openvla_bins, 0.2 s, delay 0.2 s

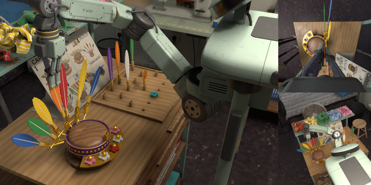R -275 -37 1008, -4 87 49, -90 -24 36, 1. Base. Camera 874, 1 -83 -56

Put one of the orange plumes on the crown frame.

129 130 131 128 128 128 0 128 128 128
